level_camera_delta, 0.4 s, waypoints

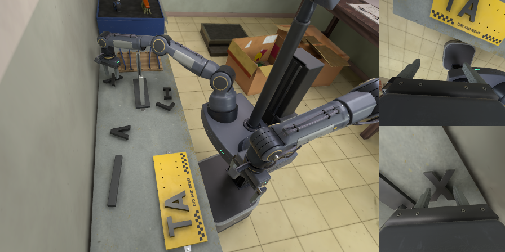R -364 869 1111, 0 100 0, -94 0 35, 56. L 251 678 353, 0 100 0, -46 0 89, 110. Base. Camera 919, 8 75 65, 99 -11 0

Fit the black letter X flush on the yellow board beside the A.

R503519497500500500500 L500500500500500500500 B500500500
